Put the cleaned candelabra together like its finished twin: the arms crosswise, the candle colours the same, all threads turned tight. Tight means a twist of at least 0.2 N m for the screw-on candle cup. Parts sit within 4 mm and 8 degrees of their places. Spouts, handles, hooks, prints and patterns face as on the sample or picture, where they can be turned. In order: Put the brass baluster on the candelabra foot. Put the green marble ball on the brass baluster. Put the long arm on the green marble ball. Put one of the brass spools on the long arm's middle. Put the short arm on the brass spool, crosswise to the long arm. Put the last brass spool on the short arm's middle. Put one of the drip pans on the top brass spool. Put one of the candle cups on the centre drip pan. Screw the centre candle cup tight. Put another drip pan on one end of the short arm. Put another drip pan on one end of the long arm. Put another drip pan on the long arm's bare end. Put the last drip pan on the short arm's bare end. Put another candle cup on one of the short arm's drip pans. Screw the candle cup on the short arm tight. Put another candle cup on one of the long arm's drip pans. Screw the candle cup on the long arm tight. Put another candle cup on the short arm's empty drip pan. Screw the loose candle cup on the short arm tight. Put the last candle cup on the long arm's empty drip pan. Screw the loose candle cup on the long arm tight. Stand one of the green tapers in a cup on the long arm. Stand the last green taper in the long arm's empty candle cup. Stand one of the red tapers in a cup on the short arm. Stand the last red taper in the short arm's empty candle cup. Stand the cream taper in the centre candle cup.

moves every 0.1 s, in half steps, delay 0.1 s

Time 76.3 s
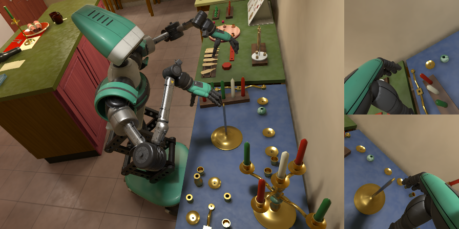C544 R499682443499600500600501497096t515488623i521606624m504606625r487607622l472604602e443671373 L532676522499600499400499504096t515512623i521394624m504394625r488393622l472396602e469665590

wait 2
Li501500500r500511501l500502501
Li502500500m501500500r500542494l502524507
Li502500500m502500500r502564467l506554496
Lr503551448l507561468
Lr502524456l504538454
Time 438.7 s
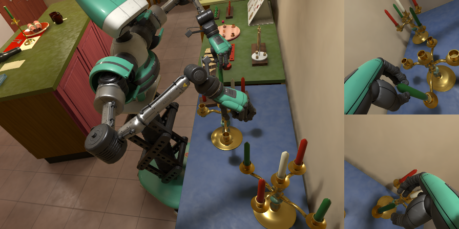C544 R524650386501600499598499481042t515518625i524575625m506575625r490540566l478539559e424628358 L521665482500600498453501588010t516469624i524443625m506444625r490458556l478458551e491614587

L502536502
L500528500
L500522500
L500516500
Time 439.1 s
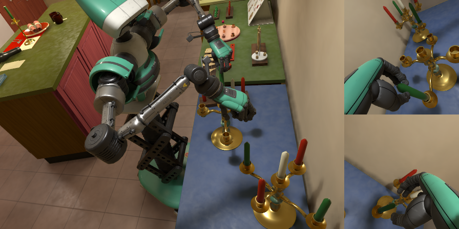C544 R524650386501600499598499481042t515518625i524575625m506575625r490540566l478539559e424628358 L522671482501600498452502588010t516469624i524443625m506444625r490458556l478458551e492616587

L500512500
L498510500
L498510500
hold
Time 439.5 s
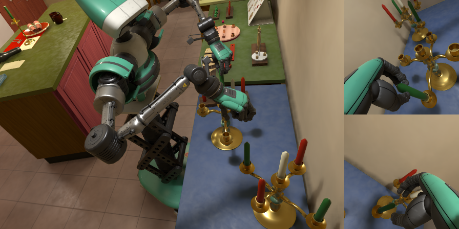C544 R523650386501600499598499481042t515518625i524575625m506575625r490540566l478539559e424628358 L522674482501600498452502588010t516469624i524443625m506444625r490458556l478458551e492617587

hold
hold
L500502500t501484495i498508497m499509496r500499500e500492498
L500500500t500495499i499503499m500503499r500499500
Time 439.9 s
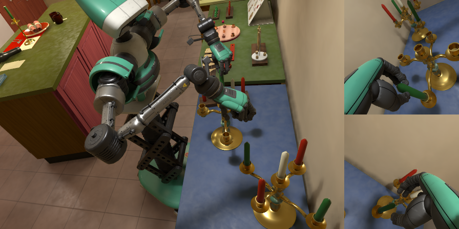C544 R524650386501600499598499481042t515518625i524575625m506575625r490540566l478539559e424628358 L522674482501600498452502588010t516469624i524443625m506444625r490458556l478458551e492618587

Lt500501500i500499500m500499500r500501500
L500504500502500500500t500501500i500499500r500501500
L500516500507500503500t500501500i500498500m500498500
L500528500513500506500t500502500i500497500m500497500
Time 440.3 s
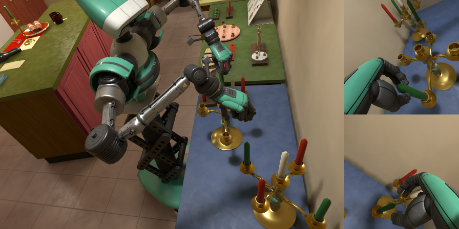C544 R524650386501600499598499481042t515518625i524575625m506575625r490540566l478539559e424628358 L522675482501600499452502588014t516471624i524441626m506443625r490458556l478458551e492617587

L500544498520500509500t500505500i500492500m500492500r500500501l500501501
L501556496520500509500t500506500i500491500m500489500r500502503l500501503
L499558496516500507500t500503500i500494500m500492500r500501506l501502506
L500552498509500504500t500499500m500497500r500501504
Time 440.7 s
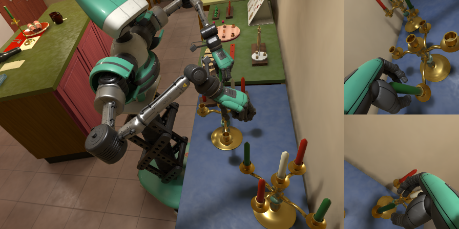C544 R524650386501600499598499481042t515518625i524575625m506575625r490540566l478539559e424628359 L522684482495599511453488587028t515476624i524433626m506433625r490459558l478460552e497617581

L500544500r500500503l500501502
L498538500r500500502l500500502e506506491
L498536500t499499500i499500500r500500502l500500503e507506493
L498536500r500500502
